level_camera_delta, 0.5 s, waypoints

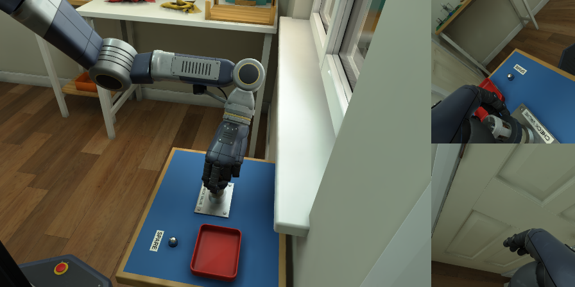R -169 300 -13, 0 100 0, 87 0 -49, 96, tips 15 -12 123, 21 106 124, 4 106 125, -13 107 122, -28 104 102. L 22 496 494, 0 100 0, 38 0 92, 39, tips 13 -18 124, 24 -72 125, 6 -73 125, -10 -40 61, -21 -39 55. Base. Camera 1325, 2 62 78, 100 -3 0

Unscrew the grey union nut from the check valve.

R500500500500500500500 L499500499500385500486t505492499i499503500m500503499r500499496l500499497 B500500500
